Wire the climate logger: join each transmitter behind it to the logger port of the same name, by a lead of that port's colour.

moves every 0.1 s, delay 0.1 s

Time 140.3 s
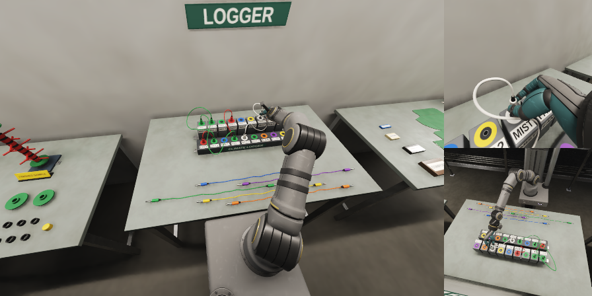C550 R559637436452571552573500568001t513530604i513551605m506538553e554574322

R499517499t503529485i506470484
R499519499t503532482i506467480
R499521500t504535479i507464476
R498521500t504536478i508463475
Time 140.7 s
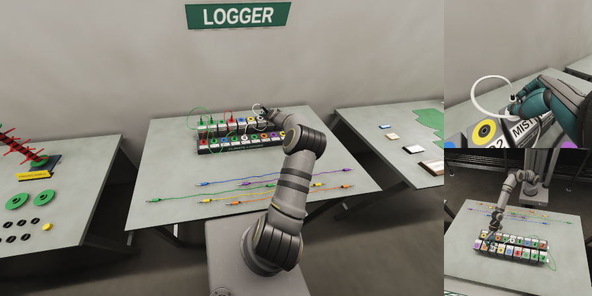C550 R559640436452570552573499568000t515531604i514551605m506538553e555575322

R498514500
Rt503535479
R498507500t501526486i505471484m500500502
R499503500t498507497i501490496m500499506
R499502500t497492501i499505500m500499505
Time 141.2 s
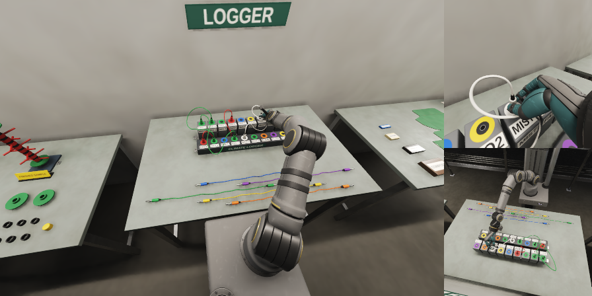C550 R559641436452570553573498568000t516531604i514550605m506538553e556576323

Rt497490501i499508500m499499506
Rt497489501i499508500m499500504
Rt499494500i499505500m500500503
Rt500499500i500501500
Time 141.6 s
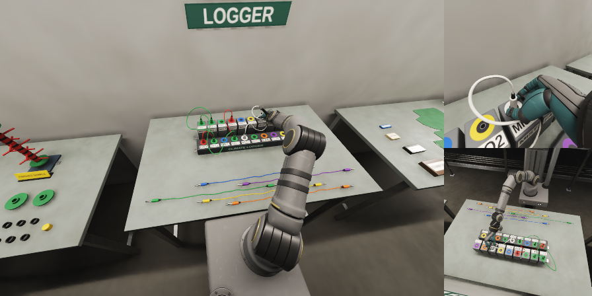C550 R559642435452571551573500569012t513522605i513557605m505536561e556576322

Ri500499500m500500501
R501499499
R507493494
R514485487
R522471480500501500500
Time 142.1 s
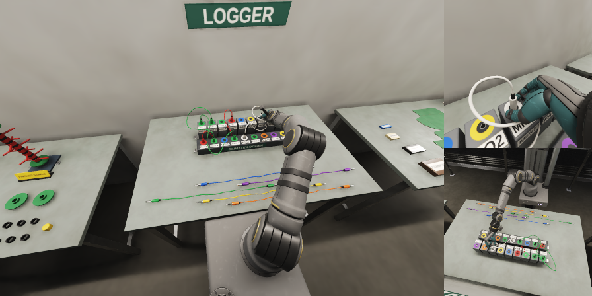C550 R559642435452571551573500569014t513521604i513558605m505536562e556575322

R525460476499502500500
R521454475497508498500
R514455475494514497500
R502461475493520496500
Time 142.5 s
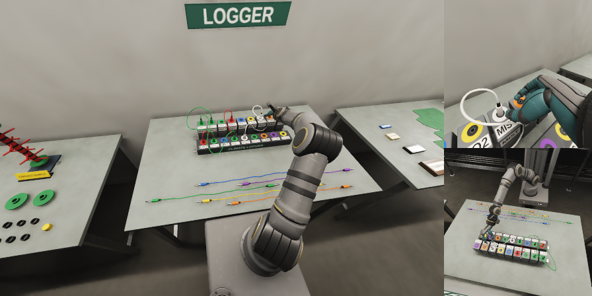C550 R566632428453572552575500567014t513521605i513558605m505536562e557567315

R493468473493523496500
R485477472494525497500
R480484471495526497500
R475490472495527498500
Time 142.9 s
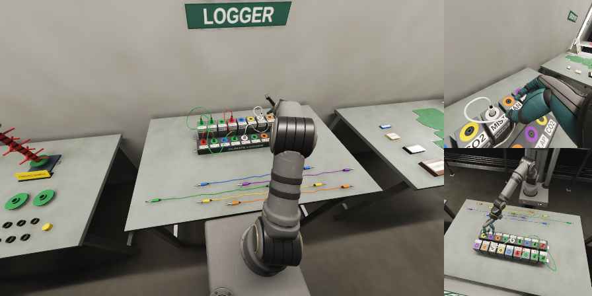C550 R566623420468578554587502549014t513521605i513558605m505536562e535558312

R472495472496527498500
R470498473496527499500e434516487
R469500473496526499500
R469502473496526500500
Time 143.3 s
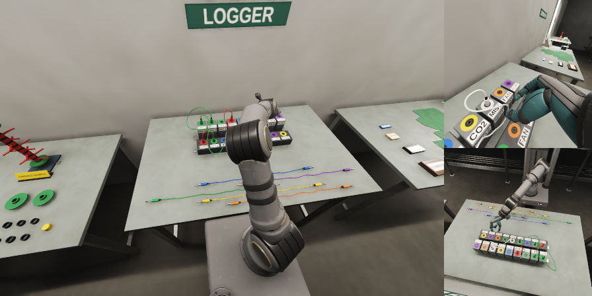C550 R558622411484581556597503523014t513521605i513558605m505536562e512560308

R468504472496526501500
R467506472496526503500
R467506471495526505500
R467507470495525506500
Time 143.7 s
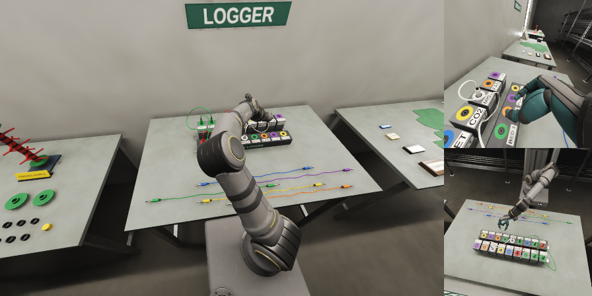C550 R549623403498583555600505495014t513521605i513558605m505536562e498565304

R466507470495525508500
R466508470495524509500
R466508469495523511500
R466508469494522512500
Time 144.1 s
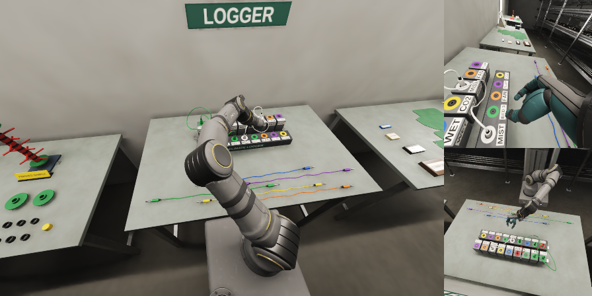C550 R539625393506586551594512468014t513521605i513558605m505536562e492569301

R466508469493521514500
R466508469493520515500
R467508469492519516500
R468508469491518517500
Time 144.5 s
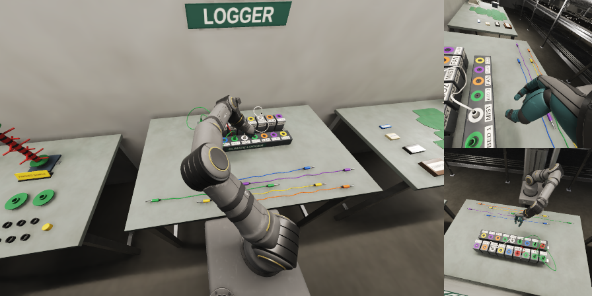C550 R528628383505590544581522446014t513521605i513558605m505536562e491568298

R468508469491517518500
R469508470490515519500
R469508470489514520500
R471507471488512520500
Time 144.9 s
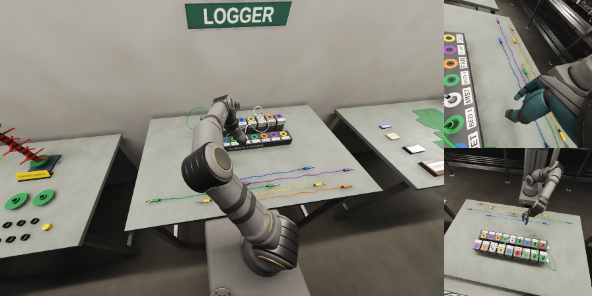C550 R518631373495593536564530430014t513521605i513558605m505536562e492565297

R472507471487512520500
R473507472487510520500
R473508473486510520500
R474509474485509520500
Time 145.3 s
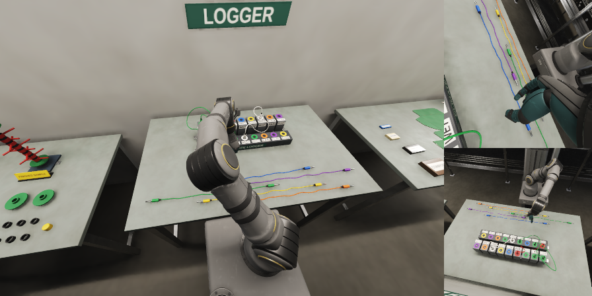C550 R508633363479594525547533418014t513521605i513558605m505536562e496562296

R475511475485508520500
R476513476484507520500
R477515477483507520500
R478518478483506519500
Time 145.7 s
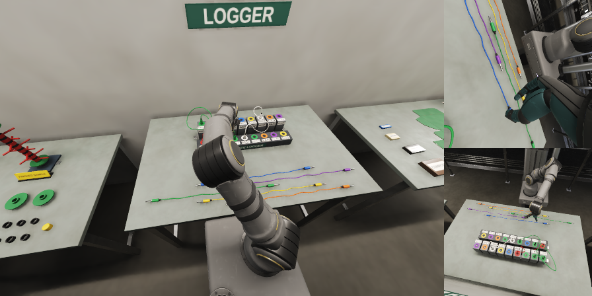C550 R499637355460591513533528410014t513521605i513558605m505536562e498561298

R479520479482506519500
R480522480482505518500
R481525481481504517500
R480530481483504515500
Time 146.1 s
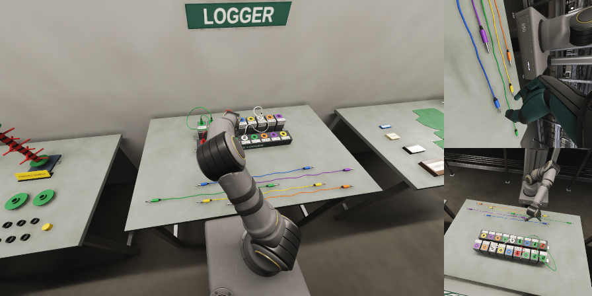C550 R491642348443582500522515404014t513521605i513558605m505536562e499564303

R480534480485503512500
R483532482490502508500
R487527486e491516507
R492517492e493510503
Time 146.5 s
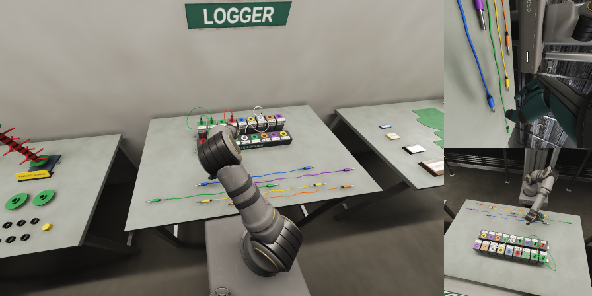C550 R484652341432572489518501402014t513521605i513558605m505536562e498570309

Re495506501
hold
hold
hold
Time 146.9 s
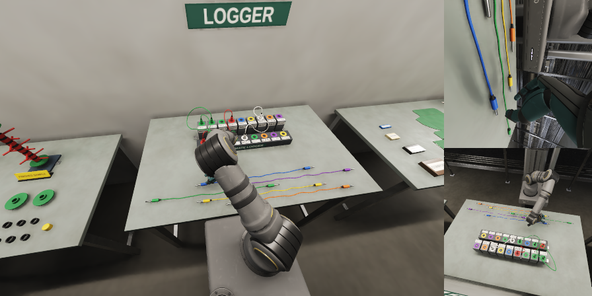C550 R482656339431571488517500402014t513521605i513558605m505536562e496573310

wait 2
R498507499
R495516498500501501500
R493525498500502501500
R493529498
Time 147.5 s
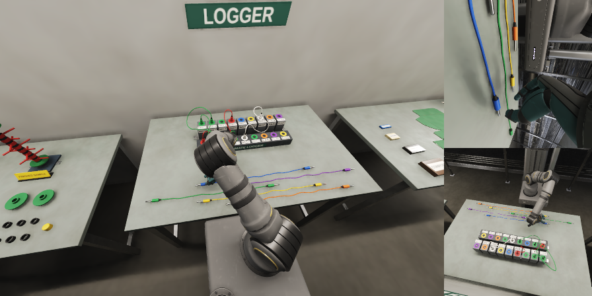C550 R481659339431571488517500401014t513521605i513558605m505536562e496574310

R495528499
R497523500500501500500
R499515500
hold
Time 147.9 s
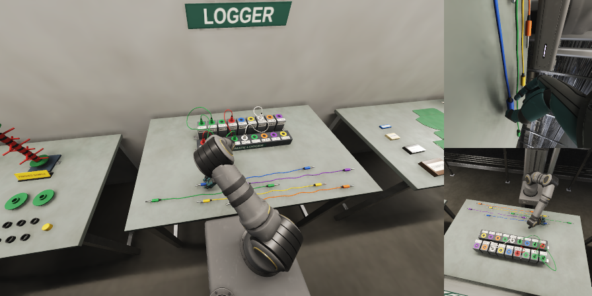C550 R479668338430571489516500401014t513521605i513558605m505536562e494579313

hold
Rt501503500i500498500
R500501500t501505500i500496500
hold
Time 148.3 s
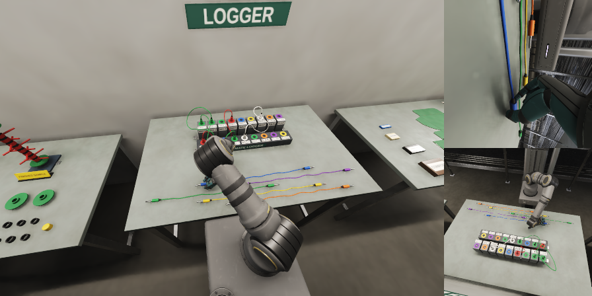C550 R479669338430571489515500401013t512522605i512558605m505536562e494580314

Rt501505500i501495500
Rt501505500i501494500
Rt501505500i501494500
Rt501505500i501493500
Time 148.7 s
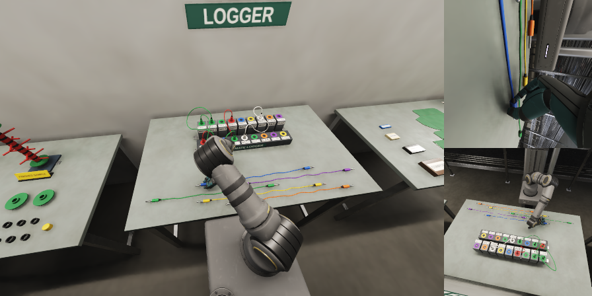C550 R479668338430570489515500401006t512527605i512556606m505536562e494580314

Rt501505500i501492500
Rt500505500i501491499
Rt500503499i501492498
Rt501508497i502487496m500500498
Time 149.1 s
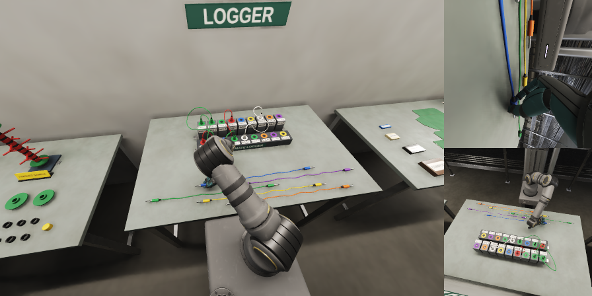C550 R479668338430570489515500401002t512530605i512554607m505536562e494580314

Rt502513495i503482494m500500497
Rt502514494i503482493
Rt502514495i504481493m500500497
Ri503481493
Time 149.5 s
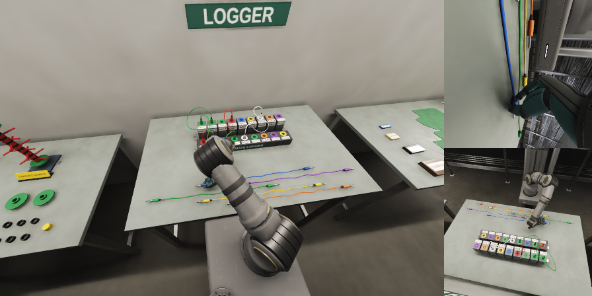C550 R479668338430570489515500401000t512532604i513553606m505537560e494580314

Rm500500497
hold
hold
R501493504m500500498
R502483508501499499500
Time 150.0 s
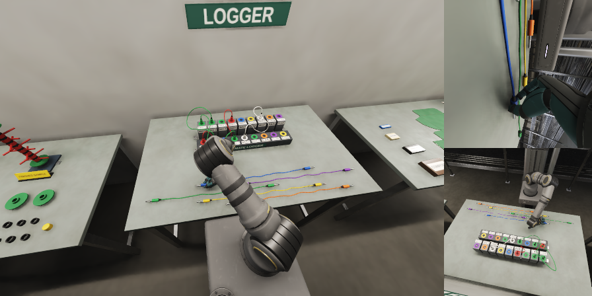C550 R479668338430570489515500401000t513532604i513552606m505537556e494580314

R504471512505496498500e501485490
R506464514509492497500t501510497i502486496m500500498
R506464515514488496500t501507498i502490497m500501498
R506468515516485495500m500501499
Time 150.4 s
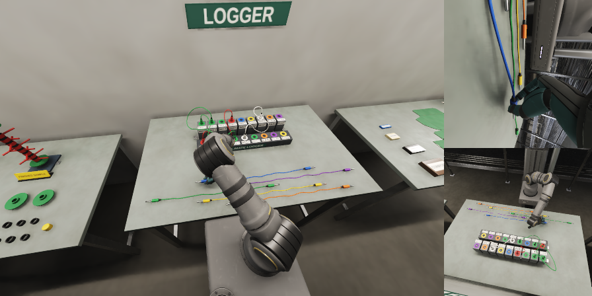C550 R480662341432572489519503402001t512531605i513552606m505537555e495576311

R506472515518483494500
R506474515518482493500t501509497m500500501
R506475515519482493500
R506476516519482493500
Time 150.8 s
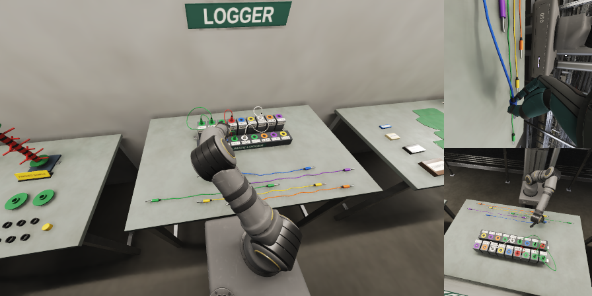C550 R482652346438578492536519409002t513530605i513551606m505538554e495569305

R506476517519482494500
R506477517519482494500
R507478518519482494500
R507479518519483494500
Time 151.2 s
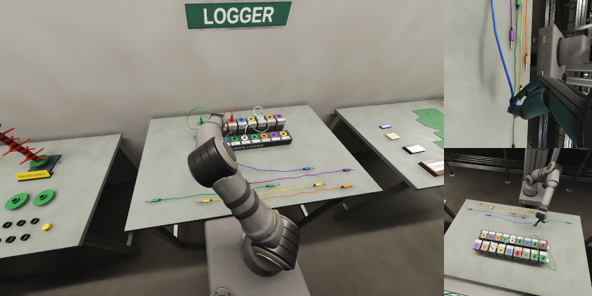C550 R484645351445583497554534423002t513530605i513551606m505538554e495564299

R507479518519483493500
R507479518519483493500
R508479519519482493500e501491481
R508480519519482494500e501491481
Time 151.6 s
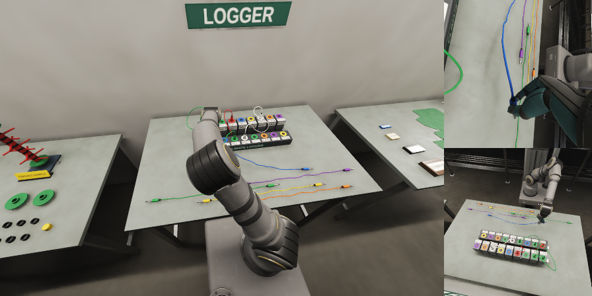C550 R486639357451587505570543443002t513530605i513551606m505538554e496560293

R508480519519482494500
R508481519519483494500
R508482520519483493500
R509483521519483493500
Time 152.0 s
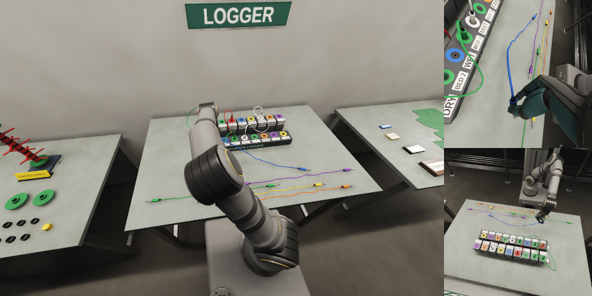C550 R489633363455588514582547467002t513530605i513552606m505538554e496558288

R509484522519482493500
R509485523519482494500
R510488523519482494500
R510489524519483494500
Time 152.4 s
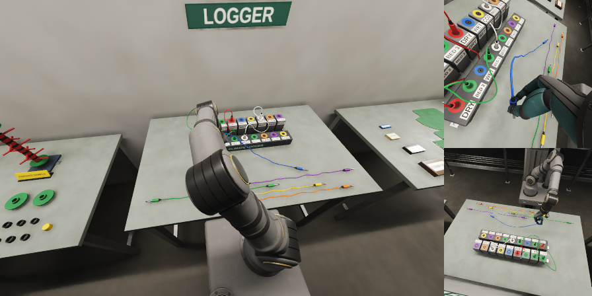C550 R491628370458588523589545494002t513530605i513552606m505538554e498555283

R511492524519483493500
R511494525519483493500
R511496526519482493500
R511498526519482494500
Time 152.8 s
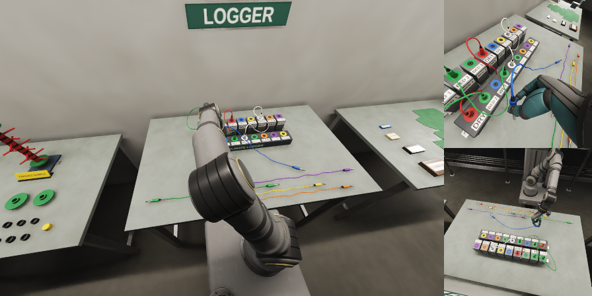C550 R495625378458585533591537519002t513530605i513551606m505538554e500553280

R511500526519482494500t502510497i501490497
R512502526519483494500t502512496i501488496m500500499
R512504525519483494500t502513496i502487496
R512506525519483493500t501515495i502486495
